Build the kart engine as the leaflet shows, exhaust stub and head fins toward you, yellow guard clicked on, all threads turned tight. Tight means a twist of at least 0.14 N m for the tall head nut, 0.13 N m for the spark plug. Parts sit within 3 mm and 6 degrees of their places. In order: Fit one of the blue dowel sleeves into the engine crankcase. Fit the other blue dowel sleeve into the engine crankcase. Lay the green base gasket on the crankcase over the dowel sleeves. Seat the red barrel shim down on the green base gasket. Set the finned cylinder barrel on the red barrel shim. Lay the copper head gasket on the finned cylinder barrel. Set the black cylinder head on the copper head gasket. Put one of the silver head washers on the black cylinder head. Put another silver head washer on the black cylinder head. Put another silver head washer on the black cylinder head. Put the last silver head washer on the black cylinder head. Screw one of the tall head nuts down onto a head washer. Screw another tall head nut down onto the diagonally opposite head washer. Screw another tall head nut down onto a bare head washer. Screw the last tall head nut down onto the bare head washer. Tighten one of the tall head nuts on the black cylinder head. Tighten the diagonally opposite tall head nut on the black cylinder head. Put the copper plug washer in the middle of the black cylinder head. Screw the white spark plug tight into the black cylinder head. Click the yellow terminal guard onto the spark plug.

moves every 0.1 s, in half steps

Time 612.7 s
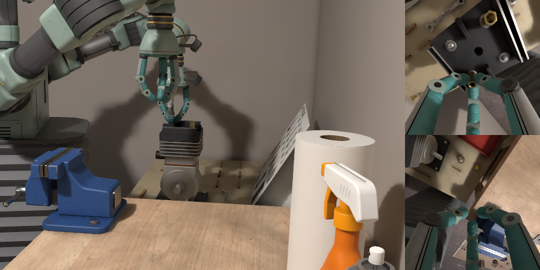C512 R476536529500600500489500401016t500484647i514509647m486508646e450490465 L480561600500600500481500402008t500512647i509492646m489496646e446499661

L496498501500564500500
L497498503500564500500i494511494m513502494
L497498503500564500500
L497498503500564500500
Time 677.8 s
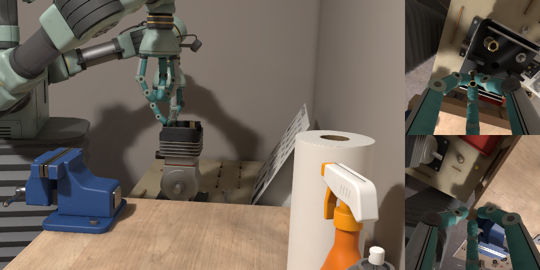C512 R476536529500600500489500401016t500484647i514509647m486508646e450490465 L478560584500600500574500568008t500512646i510495645m489494646e454507649

L496496501500646502500t500483490i479512485m522512485
L496496501500646500500t500482489i478512484m523512484
L496496501500646500500
L496496501500646500500t500482490m522512485
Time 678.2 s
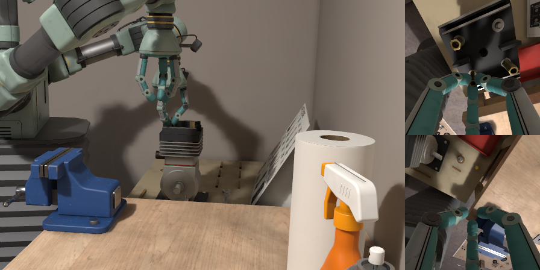C512 R476536529500600500489500401016t500484647i514509647m486508646e450490465 L478560584500600500600500496007t500512645i510495645m490494645e453504649

L496496501502646500500
L496496501502646500500
L496496501502646500500
L496496501500646502500e499492496
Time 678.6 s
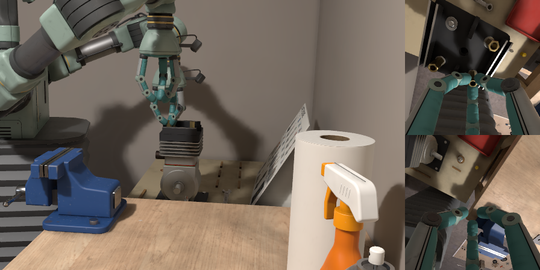C512 R476536529500600500489500401016t500484647i514509647m486508646e450490465 L479560584501600500568500427007t500512645i510495645m490494645e451500649

L496496501500646502500
L496496501500646502500
L496496501500646500500t500483490i479512485m521512485
L494496501500646500500
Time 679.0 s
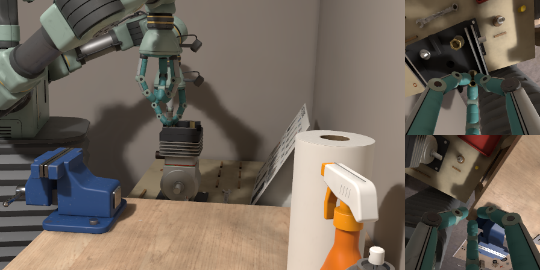C512 R476536529500600500489500401016t500484647i514509647m486508646e450490464 L479560584500600500497500400007t500512645i510495645m490494645e451499649

L494496501500646500500
L494496501500646500500
L494496501502646500500
L494494501502646500500
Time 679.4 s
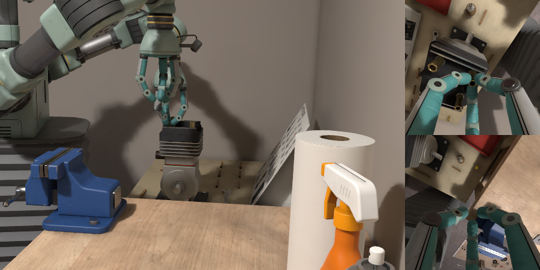C512 R476536528500600500489500401016t500484647i514509647m486508646e450490464 L479560584501600500428500431007t500511645i510495645m490494645e450497649

L495494503502646502500m520513485
L497496503502646502500
L497496503500646502500
L497494503500638502500
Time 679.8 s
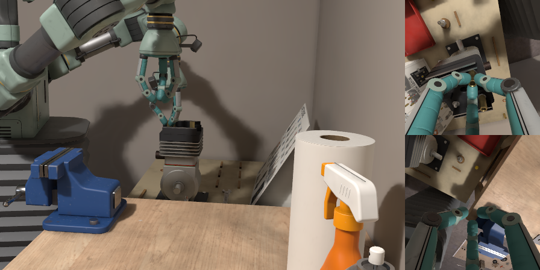C512 R476536528500600500489500401016t500484647i514509647m486508646e450490464 L478560584500600500400500502007t500511645i510495646m490494645e449495648

L497494503500602500500
L497494503500560500500
hold
hold
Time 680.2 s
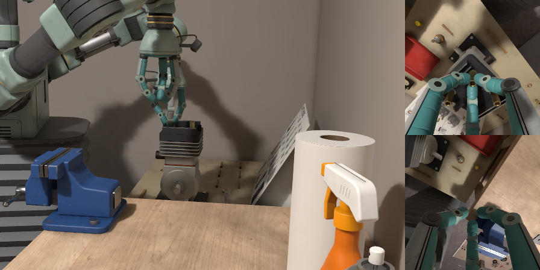C512 R476536528500600500489500401016t500484647i514509647m486508646e450490465 L478560584500600500407500536007t500511645i510495646m490494645e449494648

hold
hold
L497494503500496500500t500491496i488506494m511507494
L497494503500490500500t500499500i499500500m501500500
L497494503500478500500t500501500i501499500m499499500
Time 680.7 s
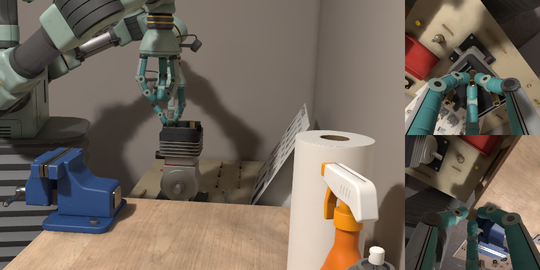C512 R476536528500600500489500401016t500484647i514509647m486508646e450490465 L478560584500600500406500534010t500513646i511494647m489493646e449494648

L497494503500460500500t500503499i502499499m498499499
L496496501500432498500t500504499i502499499m497499499
L496498501500404498500
L496498501500382498500t500501500i501499500
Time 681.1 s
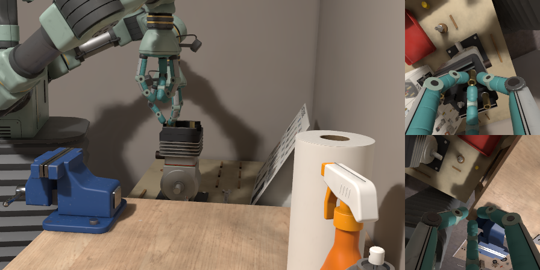C512 R476536529500600500489500401016t500484647i514509647m486508646e450490465 L478560584500600500400500498016t500516645i514493646m486492646e449494648

L498498502500372500500t500501500i502499500m498499500
L498498502498368500500t500501501e507518503
L498498502498368500500i501499500m499500501
L496498501498368498500t500501501m499500501
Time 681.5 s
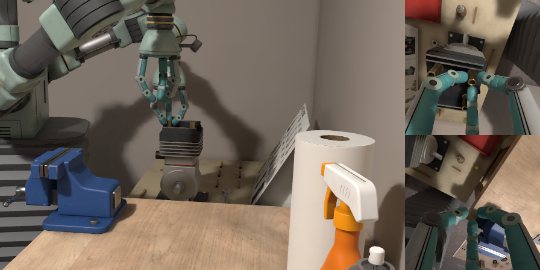C512 R476536528500600500489500401016t500484647i514509647m486508646e450490465 L478560584500600500425500434019t500517646i515492646m485491646e450496648

L497498503500368498500t500501501i501499501
L496498501500368498500
L496498501500368500500t500501500
L498498500500368500500m499500500
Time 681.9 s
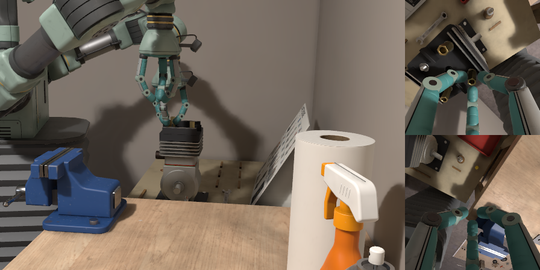C512 R476536529500600500489500401016t500484647i514509647m486508646e450490465 L478560584500600500485500401021t500518647i516491647m484491646e450497648

L498498502500374498500
L498498502500408498500
L497498503500446498500
hold
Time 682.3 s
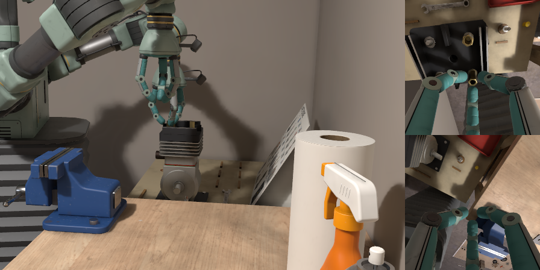C512 R476536529500600500489500401016t500484647i514509647m486508646e450490465 L478560584500600500533500406022t500519646i516491647m483491646e451498649

hold
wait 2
Lt500498499i497502499m503501499
Lt500492497i490506495m510505495
Lt500498499i496502498m503502498
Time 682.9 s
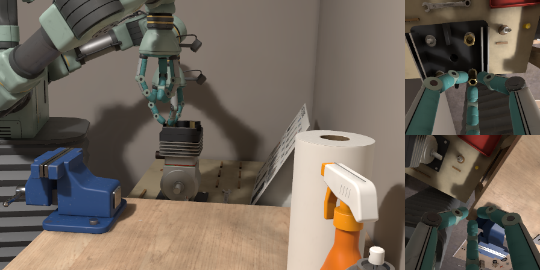C512 R476536529500600500489500401016t500484647i514509647m486508646e450490465 L478560584501600500534500406015t500516645i513493645m487492645e451499649

Lt500493497i490505495m509505495
L496500501m507504497
L498504500
L498506500
Lm505503498
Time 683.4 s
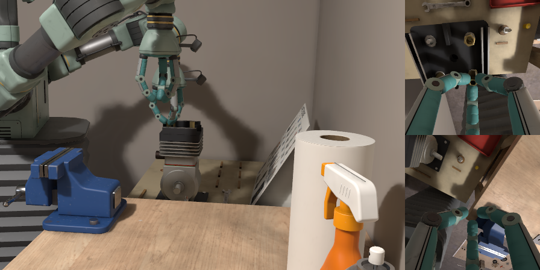C512 R476536529500600500489500401016t500484647i514509647m486508646e450490465 L478560584501600500534500406009t500513644i511494644m490494644e451499649

Lm506504497
Lt500495498i492505496
Li491505495m507505496
Lm507504496
L496504501t500493497i489507494m510506495
Lt500484491i479512485m520512486
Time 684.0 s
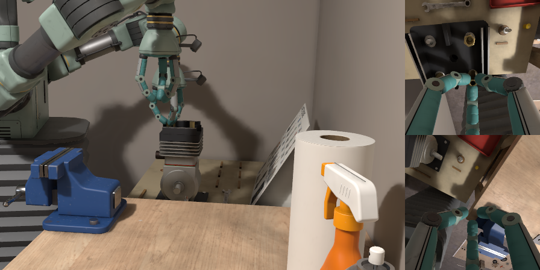C512 R476536529500600500489500401016t500484647i514509647m486508646e450490465 L478560584501600500534500406008t500513644i511494644m490494643e451499649

Lt500478486i471516476m527516477
Lt500478486
Li471516476
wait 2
L498502500498502502500
L498502500498506502500
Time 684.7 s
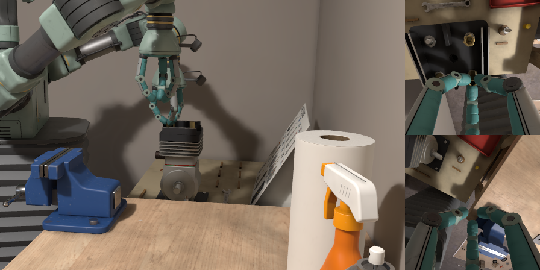C512 R476536529500600500489500401016t500484647i514509647m486508646e450490465 L478561584501600500534500406007t500512644i510494644m491494643e451499649

L498502500500516502500
L496502501500526500500
L496502501500542500500
L496502501500554500500
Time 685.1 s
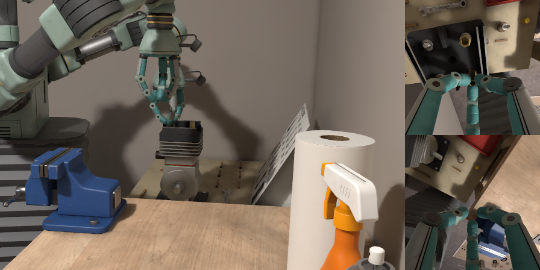C512 R476536529500600500489500401016t500484647i514509647m486508646e450490465 L478561584500600500523500403007t500512644i509494644m491495643e451499649

L496502501500564500500
L496502501500568500500
L496502501500568500500
L496502501500568502500
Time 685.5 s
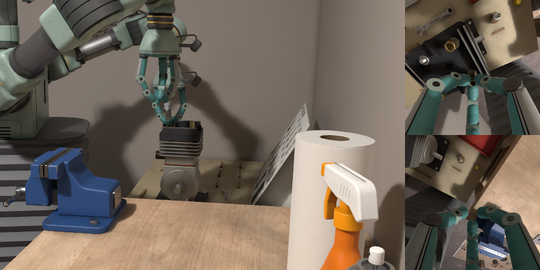C512 R476536529500600500489500401016t500484647i514509647m486508646e450490465 L478561584501600500490500401007t500512644i509494644m490495643e450498649

L496502501500570502500
L496502501500570502500
L496502501500570500500i473518477m528514478
L496502501500570500500
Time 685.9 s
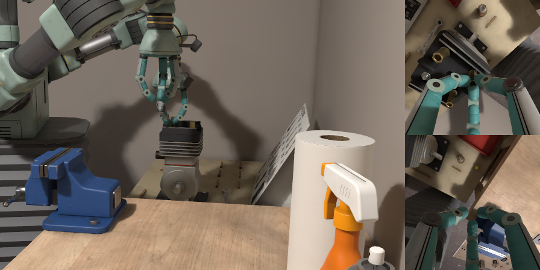C512 R476536529500600500489500401016t500484647i514509647m486508646e450490465 L479561584500600500455500411007t500512644i508493643m490496643e450497649

L494502501502570500500i475519477m529513477
L494502501502566500500
L494502501502550500500
Li476520477m530511476
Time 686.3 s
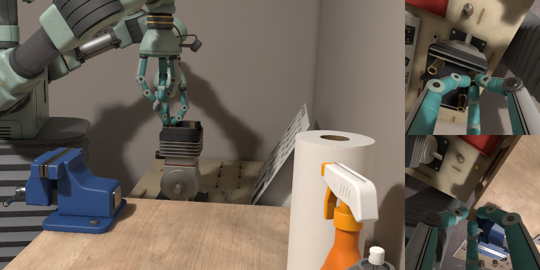C512 R476536528500600500489500401016t500484647i514509647m486508646e450490465 L479561584501600500427500431007t500512644i507492643m489497643e450496648

hold
hold
Li477521478m531511476
hold
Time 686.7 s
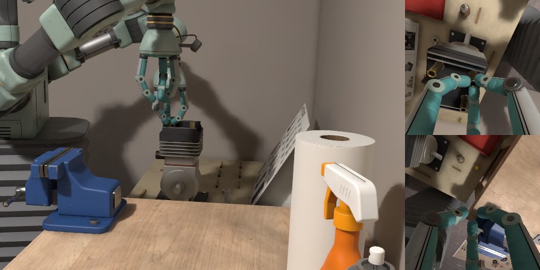C512 R476536528500600500489500401016t500484647i514509647m486508646e450490465 L479561584501600500424501435007t500512644i507492643m489497643e450496648

L494502501500508502500
L494502501500522502500i477522478m532510476
L494502501500534502500
L494502501500542500500
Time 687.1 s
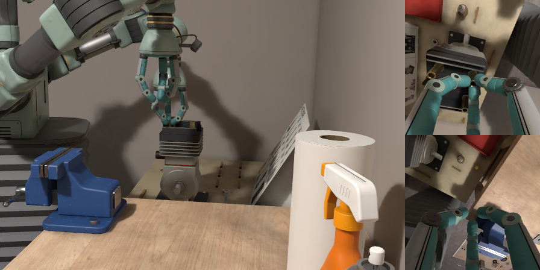C512 R476536529500600500489500401016t500484647i514509647m486508646e450490465 L479561584500600500419500441007t500512644i508493643m489496643e450496648

L494502501500538500500
L494502501500526500500i478523478m532509476
hold
hold
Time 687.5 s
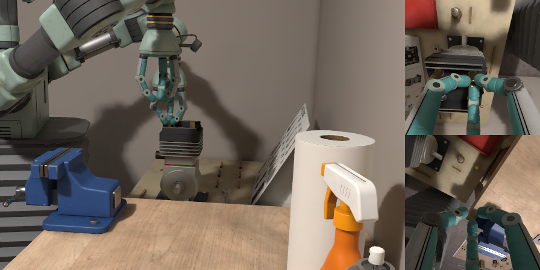C512 R476536529500600500489500401016t500484647i514509647m486508646e450490465 L479561584500600500411500455007t500512644i507492643m489497643e450496648

Lt499479487i478524477m533508475
hold
L494502501500504500500
L494502501500512500500t499479487i479525477
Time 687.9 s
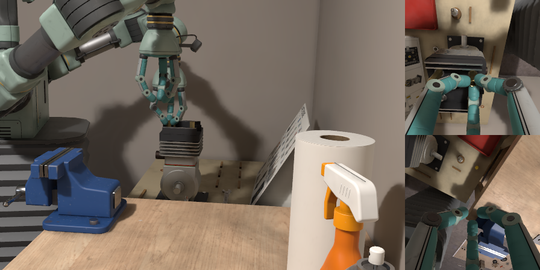C512 R476536529500600500489500401016t500484647i514509647m486508646e450490465 L479561584500600500411500455007t500512644i508492643m489496643e450496648

L494502501500520500500
L494502501500526502500
L494502501500528502500t499479487i479526477m534507475
L494502501500522502500
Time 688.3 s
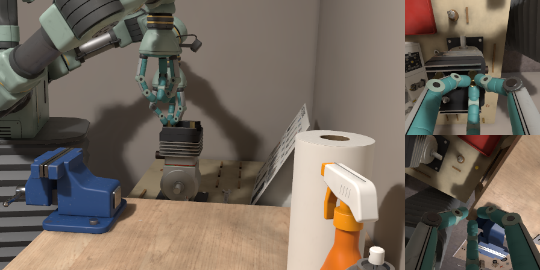C512 R476536529500600500489500401016t500484647i514509647m486508646e450490465 L479561584500600500406500465007t500512644i508493643m489496643e450495648

hold
hold
L494502501500504500500
hold
Lt499479487i480527477m534506475
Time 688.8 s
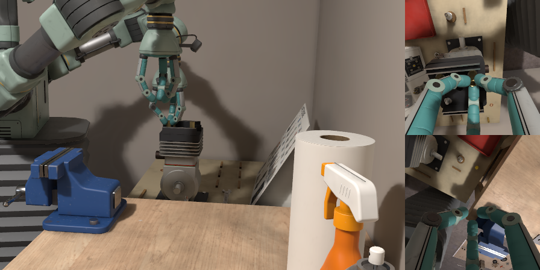C512 R476536529500600500489500401016t500484647i514509647m486508646e450490465 L479561584500600500405500470007t500512644i508493643m489496643e449495648

L494502501500508500500t499479487
L494502501500516500500t499479487i480528477
L494502501500524500500t499479487m534505475
L494502501500528500500t499479487
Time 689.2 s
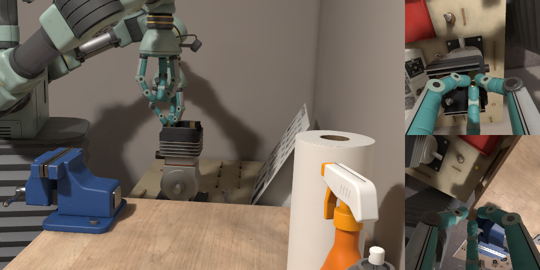C512 R476536529500600500489500401016t500484647i514509647m486508646e450490465 L479561584500600500403500475007t500512644i508493644m490496643e449495648

L494502501500526500500t498479487i480528476m535505474
Lt498479487i480529476
Lt498479487
Lt498479486m535504474
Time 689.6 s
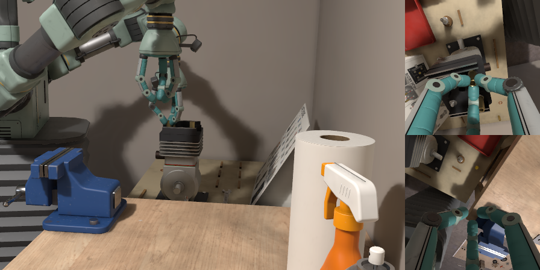C512 R476536529500600500489500401016t500484647i514509647m486508646e450490465 L479561584501600500401501484007t500512644i508493644m490496643e449495648

Lt498479486i481529476
L496502501t498479487
L496502501500504502500t498479487i481530476
L496502501500512502500t498479487m535503474
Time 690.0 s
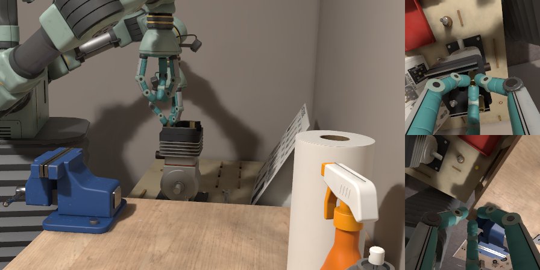C512 R476536529500600500489500401016t500484647i514509647m486508646e450490465 L479561584500600500401500485007t500512644i508493644m490496643e449495648

L496502501500520502500t498479487
L496502501500520500500t498479487
Lt498479487
Lt498479487i481531476
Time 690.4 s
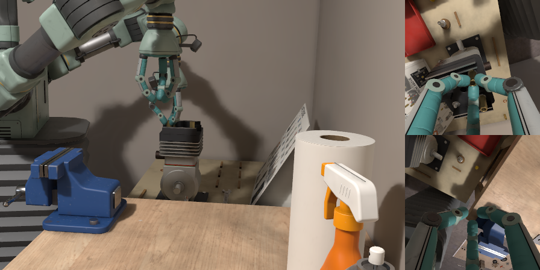C512 R476536529500600500489500401016t500484647i514509647m486508646e450490465 L479561584500600499400500493007t500512644i508493644m490496643e449495648

Lt498479487m535502475
Lt498478487
Lt498478486i481532475
Lt499489494i486516488m519505488
Lt500500499i499500500m500501500
Lt500501500i501500500m499499500
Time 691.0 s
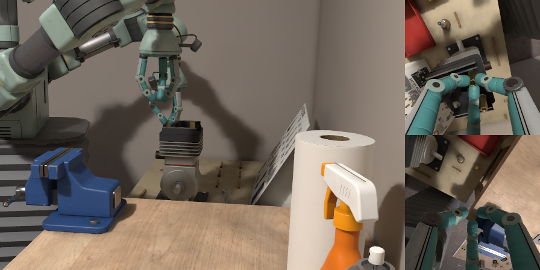C512 R476536529500600500489500401016t500484647i514509647m486508646e450490465 L479561584500600499400500493009t500513644i508491644m489497643e449495648

Lt500502500i503500500m499498500
hold
hold
L496496501m501499500
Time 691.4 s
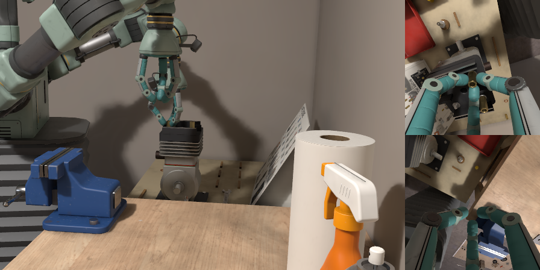C512 R476536529500600500489500401016t500484647i514509647m486508646e450490465 L478561584500600500400500494013t500515644i511491644m487496643e449495648

L496492501t500499500
L496486501
L496482501m502499499
L497476503
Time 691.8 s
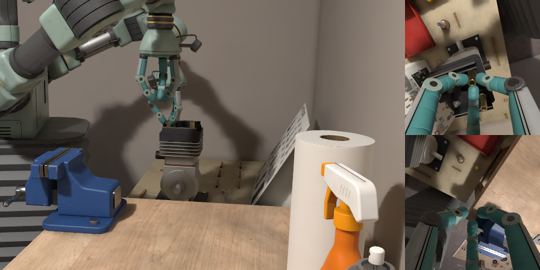C512 R476536529500600500489500401016t500484647i514509647m486508646e450490465 L478560584500600500400500494013t500514644i511491644m487494644e449495648

L497468503
L497470503
L498478500t500503501i503499501m498499502
Lt500504502i505499502m496497503
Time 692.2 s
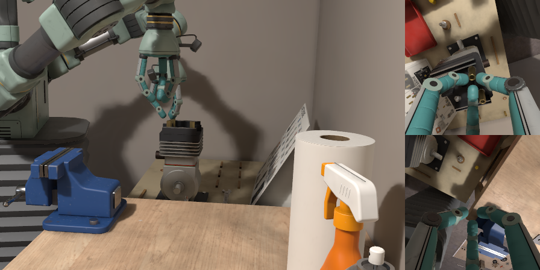C512 R476536529500600500489500401016t500484647i514509647m486508646e450490465 L478556584500600500400500494015t500516645i512491645m487494644e448492648

Lt500505502i505499502m495497503
Li504499501m496497502
hold
L497496505t500501500
L496484519500496500500
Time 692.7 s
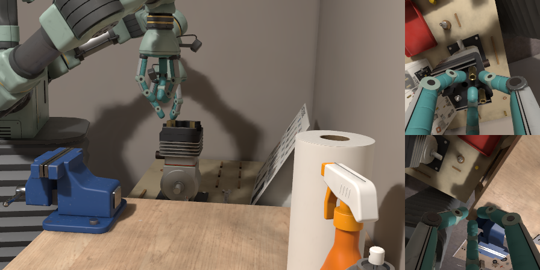C512 R476536529500600500489500401016t500484647i514509647m486508646e450490465 L478556584500600500400500494024t500520646i517490646m483490646e448492647

L496472540500490500500
L497454570500482500500
L497442597500474500500
L497438624500468500500
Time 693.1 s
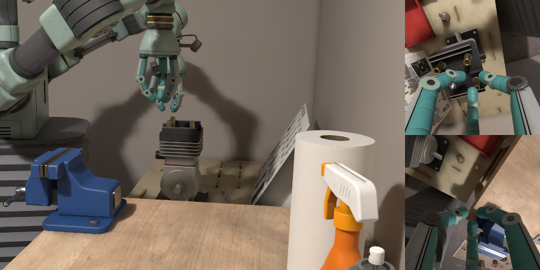C512 R476536528500600500489500401016t500484647i514509647m486508646e450490465 L478550592500600500401500487024t500520646i517490646m483490646e444489654

L496442642500462500500
L497452654502460500500
L498462660502460500500
L497474662502462500500
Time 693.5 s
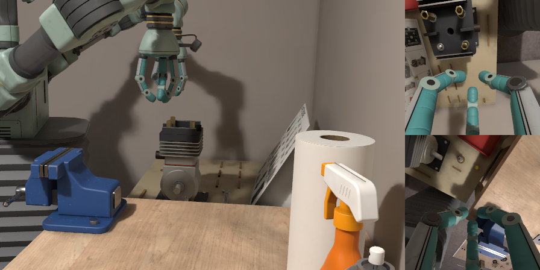C512 R476536529500600500489500401016t500484647i514509647m486508646e450490465 L478542615500600500406500467024t500520646i517490646m483490646e433486669

L497482664500462500500
L497490664500462500500
L497494664500462500500
L497496664500462500500
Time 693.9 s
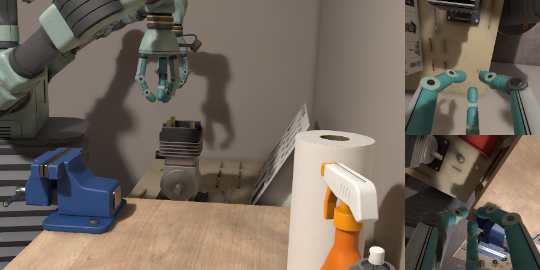C512 R476536529500600500489500401016t500484647i514509647m486508646e450490465 L478540640500600500414500448024t500520646i517490646m483490646e422488682

L497498662502462500500
L497498662502462500500
L497498662502462500500
L497500662500462500500
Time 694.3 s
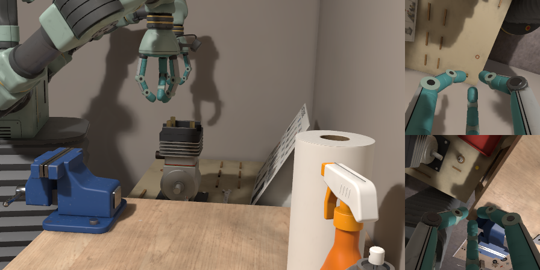C512 R476536529500600500489500401016t500484647i514509647m486508646e450490465 L478540666500600500427500432024t500520646i517490646m483490646e412491691

L497504662500460500500
L498520660502458500500
L499540652502454502500
L497570636502452502500
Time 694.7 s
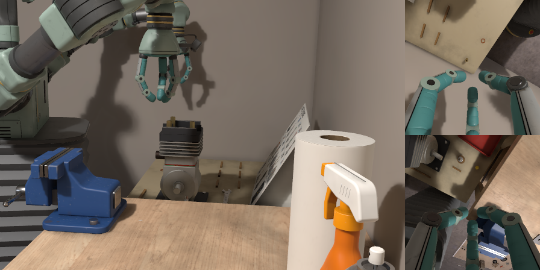C512 R476536529500600500489500401016t500484647i514509647m486508646e450490465 L478543691500600499444500417024t500520646i517490646m483490646e408495696

L497598615502450500500
L498624584502452500500
L498642558502454500500
L499652531500456500500
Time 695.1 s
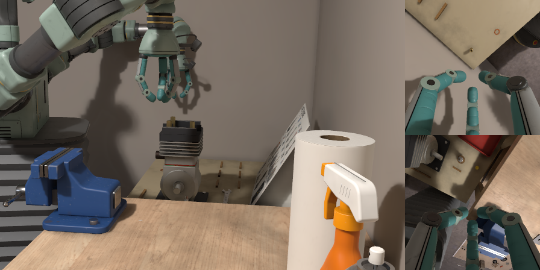C512 R476536529500600500489500401016t500484647i514509647m486508646e450490465 L478561707500600500467500406024t500520646i517490646m483490646e408505701

L499658513500458498500
L497660503500460498500
L497658497502462498500
L497652497502464498500
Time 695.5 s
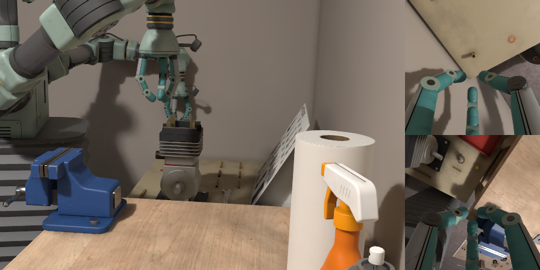C512 R476536529500600500489500401016t500484647i514509647m486508646e450490465 L478586709500600500489500401024t500520646i517490646m483490646e408518704

L497640497500468498500
L498614498500474498500
L498586498500480498500
L498550498
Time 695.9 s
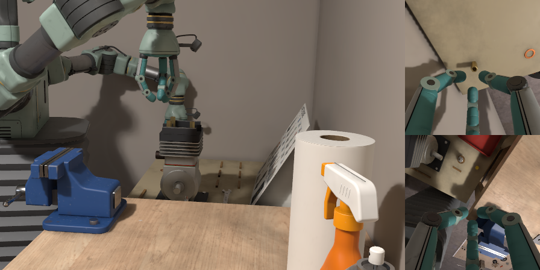C512 R476536529500600500489500401016t500484647i514509647m486508646e450490465 L478606709500600500504500400024t500520646i517490646m483490646e410528705

L497524497500494500500
hold
hold
hold
hold
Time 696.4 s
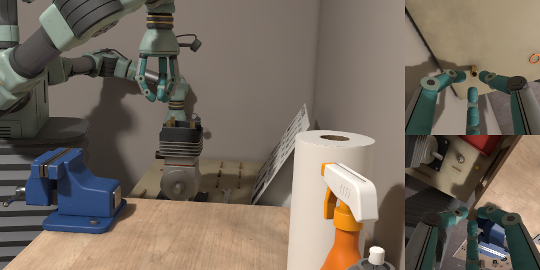C512 R476536529500600500489500401016t500484647i514509647m486508646e450490465 L478609709500600500507500400024t500520646i517490646m483490646e410530704

hold
L499496496
L499494494
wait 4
L499510496500498500500t500501500i501500500m499499500
